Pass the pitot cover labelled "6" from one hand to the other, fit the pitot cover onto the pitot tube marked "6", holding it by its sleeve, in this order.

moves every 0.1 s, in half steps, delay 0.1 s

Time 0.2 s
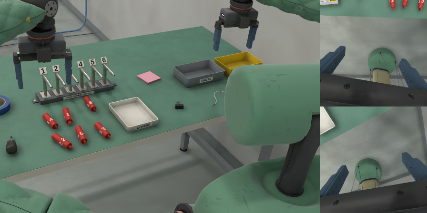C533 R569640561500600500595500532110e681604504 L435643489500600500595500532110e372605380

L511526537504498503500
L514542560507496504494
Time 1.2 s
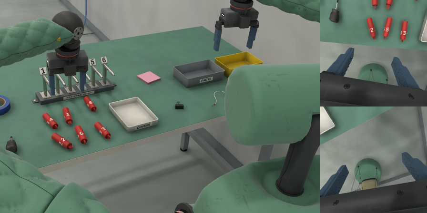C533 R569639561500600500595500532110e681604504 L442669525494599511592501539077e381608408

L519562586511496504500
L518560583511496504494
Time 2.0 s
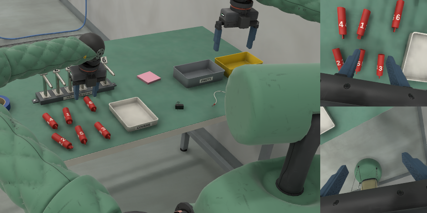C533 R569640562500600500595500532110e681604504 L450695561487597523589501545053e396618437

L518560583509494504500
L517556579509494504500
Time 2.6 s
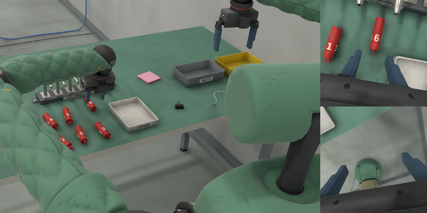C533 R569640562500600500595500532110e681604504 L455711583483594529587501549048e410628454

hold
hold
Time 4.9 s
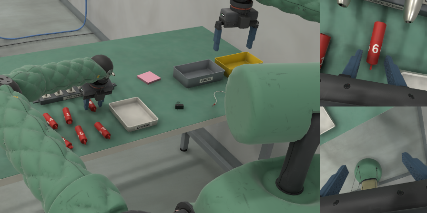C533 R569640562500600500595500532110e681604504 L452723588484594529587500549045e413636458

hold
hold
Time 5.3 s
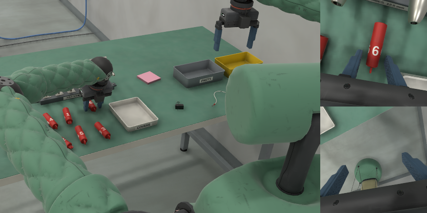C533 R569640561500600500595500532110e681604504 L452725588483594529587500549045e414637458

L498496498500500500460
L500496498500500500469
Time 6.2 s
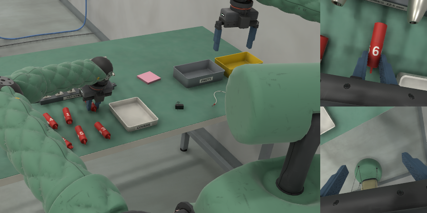C533 R568640562499600500595501532110e681604504 L452724588484594530587500549023e414637458

R423534519500500522492e456530534 L527426469513500474500
R405542524498498528500e452536537 L535426468517500469500
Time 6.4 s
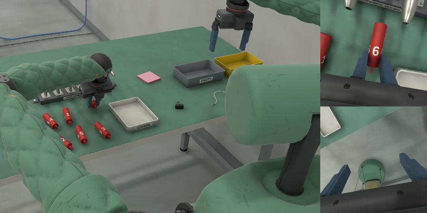C533 R563643563494600499595506532101e678606506 L453718586487594532587495549023e411634455

R401544525498498530493e450542537 L540438475519500465500
R401550527498500532500e445552538 L546450483519502465500
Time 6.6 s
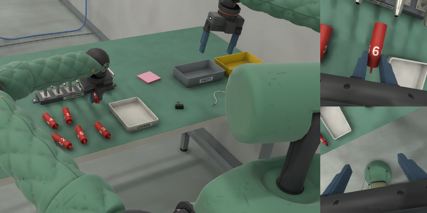C533 R554647566484599499593515532094e675609509 L457711583497593538586483549023e405632450

R402546529500500533493e446552536 L547456489519502465500
R398546528500500533500 L551458492519500465500
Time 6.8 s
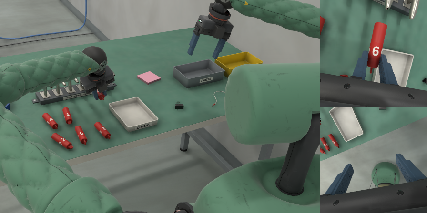C533 R544652569474597498591525532087e671613512 L462706582509589544583469547023e401633445

R403544527500500531493 L547458491519500465500
R401546525500500531500 L547456491519500465500
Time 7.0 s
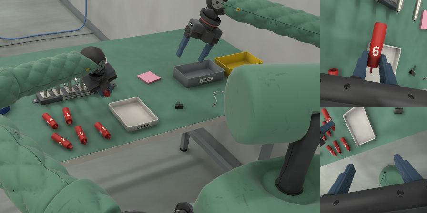C533 R534657572463593497588536532080e666618515 L467701581519585550578456544023e398635442

R401544525500500533493 L545456491519500465500
R399544526500498533500e433566529 L547454491521500466500
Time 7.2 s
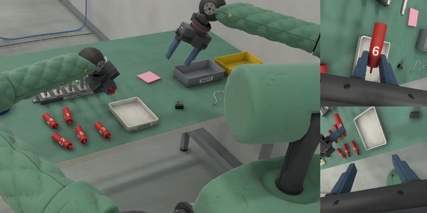C533 R524662575454589497584544532073e661624518 L471697580529578555572444541023e395638439

R403544527500500533493 L540460492518500469500
R403544527500500533500 L532468492515502476500
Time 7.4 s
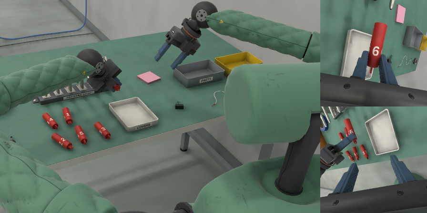C533 R513667578445583496578554532066e656629521 L476693580538570560565433537023e393642436

R405542528500500533493 L522478494509502486500
R407542526500500531500 L511488496504500493500
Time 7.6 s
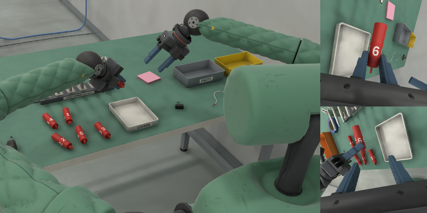C533 R503672581436576495572562532059e650636523 L480690579544563564558426533023e391645434

R413538525500500529500
R433528517500500522500
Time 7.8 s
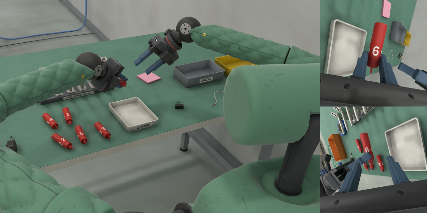C533 R494677584428569495565569532052e644644524 L481689579546561565556423532023e391645434

R459516510501500515500 L501496496502500500500
R481504504500500508500
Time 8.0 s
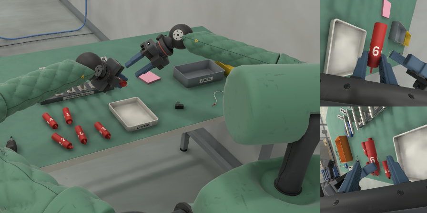C533 R486680587423563494559575532052e639650525 L481689579546561565556423532023e391646434

R496498499501500504497
R502496498500502502497 L502496498
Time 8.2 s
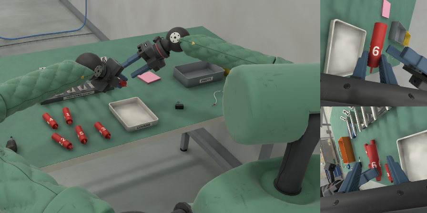C533 R483682587421561494556576532052e637652526 L481689579546560565556423531023e391646434

R502496498500502500497
hold
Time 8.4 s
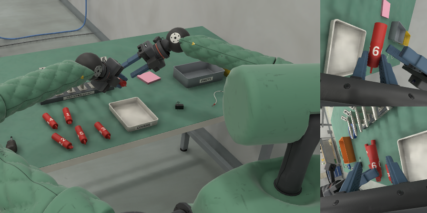C533 R483682587420560494556577532049e637653525 L481688579546560565556423531023e391646434

hold
hold
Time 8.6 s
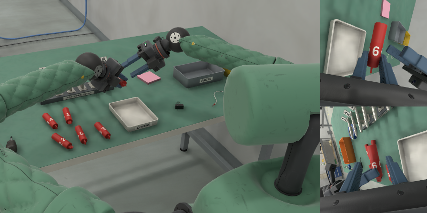C533 R483681587421561495556577531049e637652525 L481688579546560565556423531023e391646434

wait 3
R505494497 L504496499
L506498499
hold
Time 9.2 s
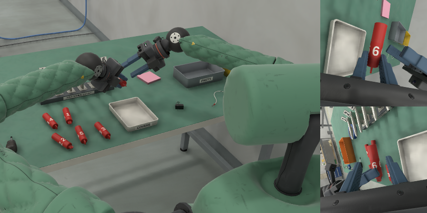C533 R483681587421561495556577531049e637652525 L481688579546560565556423531023e391646434

hold
L503496496
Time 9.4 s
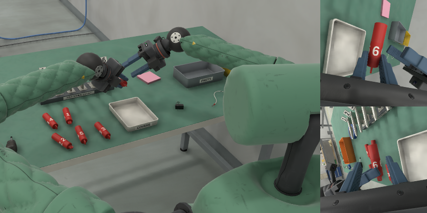C533 R484681587421561495556577531049e637652525 L481689579546560565556423531023e391646434

hold
R493504496e471510504
R476516495502498500500e456516505
R462528494e446522505
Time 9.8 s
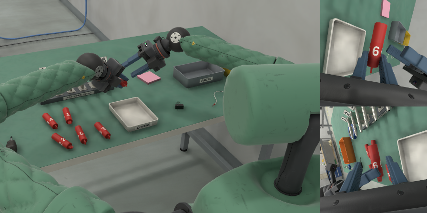C533 R483682587421561495556577531049e637652526 L481689579546560565556423531023e391646434

R456536495 L500498498
R460530496
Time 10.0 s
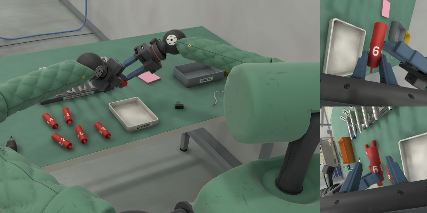C533 R479685587421560494556576532049e633653526 L481689579546560565556423531023e391645434

R468520496
R481510494
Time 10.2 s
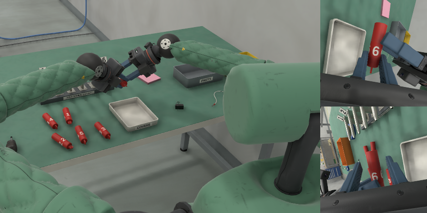C533 R475689587421561494556576532049e629655526 L481689579546560565556423531023e391645434

hold
hold
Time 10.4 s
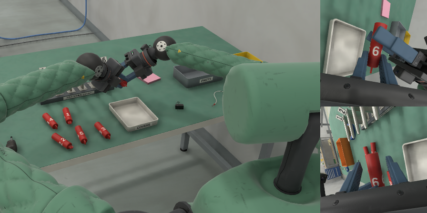C533 R472690586421561494556576532049e627656526 L481689579546560565556423531023e391645434

R502496498500500502460
R502496500500500500460
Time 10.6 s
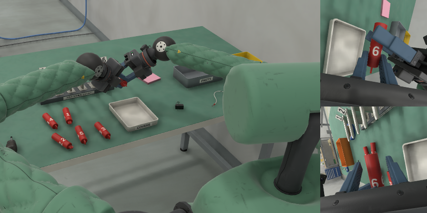C533 R472690586421560494556576532049e627656526 L481689579546560565556423531023e391645434

R502498498500500500460
R502496498500500500460
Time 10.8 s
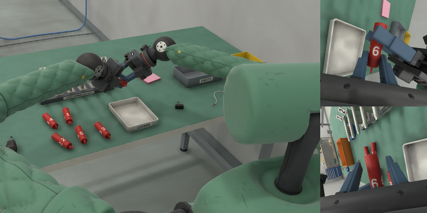C533 R472690586420560494556577532041e627656526 L481689579546560565556423531023e391645434

hold
hold
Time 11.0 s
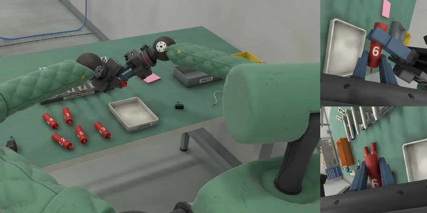C533 R472690587420560494556577532023e627656526 L481689579546560565556423531023e391645434

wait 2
L502496498500500500521
hold
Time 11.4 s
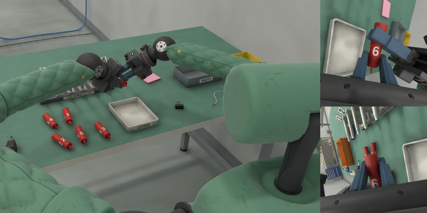C533 R472690587420560494556577532023e627656526 L481689579546560565556423531023e391645434

hold
hold
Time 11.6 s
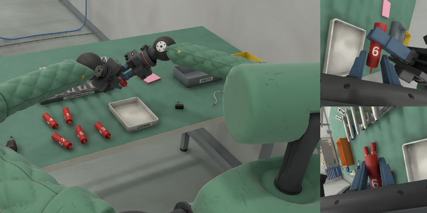C533 R472690587420560494556577532023e627656526 L481689579546560565556423532041e391645434

L499494494500500500504
R502498500503500496500 L490482480
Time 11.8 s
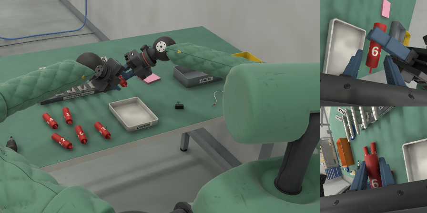C533 R472690587420560494556577532023e627656526 L481689579546560565556423531044e391645434

R502500502506500493500 L478468465500500500510
R502504509509500486500 L467460452
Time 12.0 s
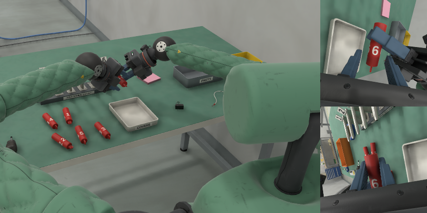C533 R472691587421561494556576533023e626656526 L480688578546560565556423532048e390645433

R504510513513500478500 L459462451500500500517
R505514517516500471500 L451470451
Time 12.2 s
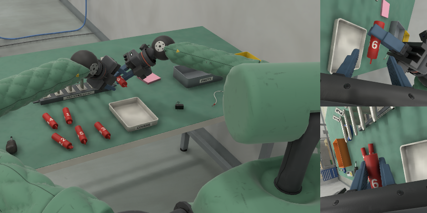C533 R472692588424564496559573535023e625654527 L477684574546560565556423532058e387644428

R506518520519500467500 L448480457500500500517
R507518524519500467500 L445486458e477502461
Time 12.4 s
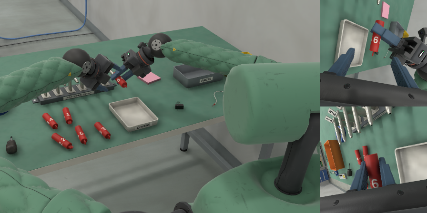C533 R472693589430572499566565539023e622649527 L472681569546560565555423532075e383643422

R505518524519500467500e434462503 L447488459500500500513
R509516524519500467500e433462499 L454488464
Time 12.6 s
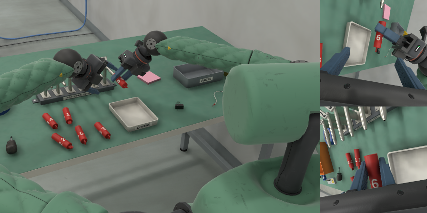C533 R473696592439579504573554543023e618644528 L466680564546560565555423532092e380642417

R508512522519500467500 L461490470500502500505
R510518522519502467500 L472494476
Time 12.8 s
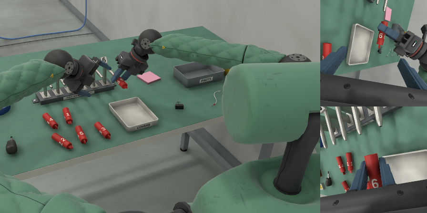C533 R473698595448585510578542546023e613639528 L460678561546560565555423531105e378641411

R508516522519500467500 L486494487
R509514524519500467500 L497496493
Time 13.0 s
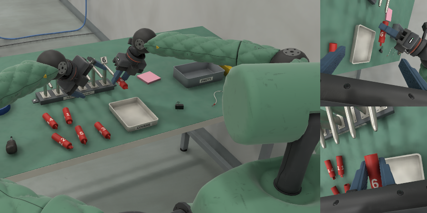C533 R474700597459590516583530548023e608635527 L457678558547560565555423531110e376642408

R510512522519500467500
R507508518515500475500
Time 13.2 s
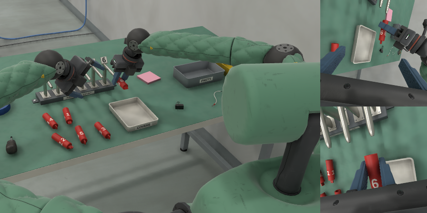C533 R474702600469593521585517550023e602632527 L456678558547560565556423531110e376642407

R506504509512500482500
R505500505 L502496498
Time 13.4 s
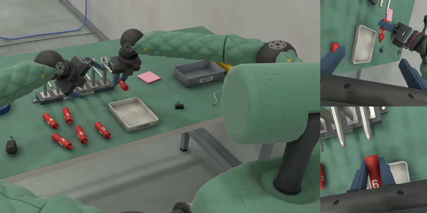C533 R475703602479594527586505551023e597629526 L456678558547560565555423531110e376642407

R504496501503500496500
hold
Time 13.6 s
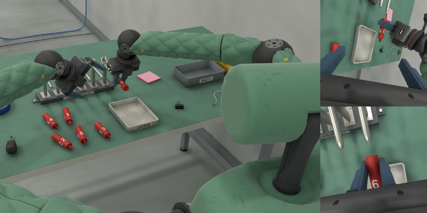C533 R475704603482594529586500551023e596628526 L456678558547560565556423531110e376642407

L504496499
hold
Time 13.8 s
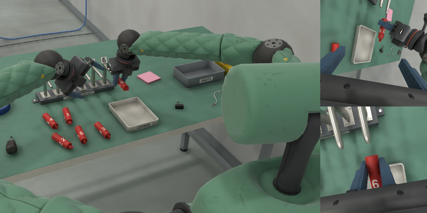C533 R475704603483594530586500551023e595628525 L456678558547560565556423531110e376642407

R497496504
R494494509
R491494516
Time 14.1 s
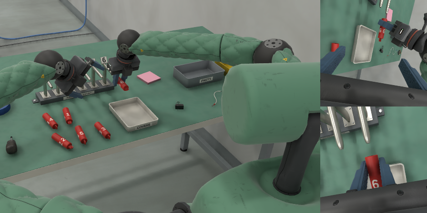C533 R475704603483594530586500551023e595628525 L456678558547560565556423531110e376642407

R491492523 L502496498
R489494522
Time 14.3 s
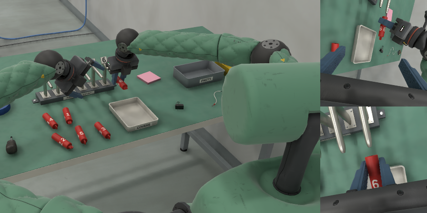C533 R474703605483594529586500551023e593629525 L456678558547560565556423531110e376642407

R489494522
R489496524
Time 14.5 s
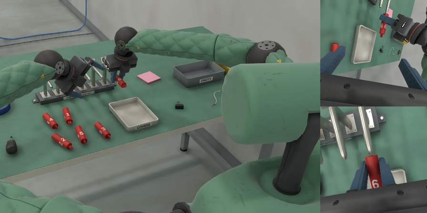C533 R472703608483594529586500551023e590630525 L456678558547560565556423531110e376642407

R487496526
R482496529
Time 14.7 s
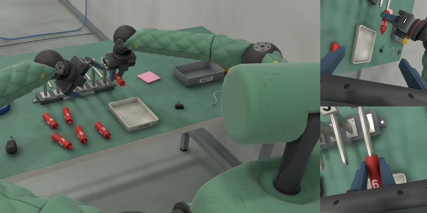C533 R471703611483594529586500551023e586631524 L456678558547560565556423531110e376642407

R481496535
R481496535
